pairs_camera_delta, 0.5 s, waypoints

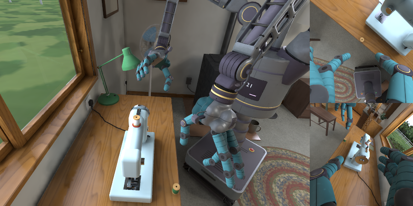R 2 -128 948, -14 82 -56, -81 -42 -42, 135, tips 0 -83 232, 37 80 234, 0 80 234, -37 80 234. L 167 190 665, -24 87 42, -60 -48 64, 93, tips 0 68 232, 37 -164 206, 0 -54 235, -37 -164 206. Camera 768, 5 -82 -57

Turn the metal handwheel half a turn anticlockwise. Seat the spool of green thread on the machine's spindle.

R: position x=-23 y=+62 z=+17 rotation rx=-26.1 ry=+21.5 rz=-15.4 grip=-1 thumb thumb_x=+0 thumb_y=+0 thumb_z=+0 index index_x=+0 index_y=+1 index_z=+0 middle middle_x=+0 middle_y=+1 middle_z=+0 ring ring_x=+0 ring_y=+1 ring_z=+0 | L: position x=-17 y=+59 z=+27 rotation rx=-4.1 ry=-1.3 rz=+4.4 grip=-12 thumb thumb_x=+0 thumb_y=-10 thumb_z=+0 index index_x=+0 index_y=-1 index_z=+0 middle middle_x=+0 middle_y=+3 middle_z=+0 ring ring_x=+0 ring_y=-1 ring_z=+0
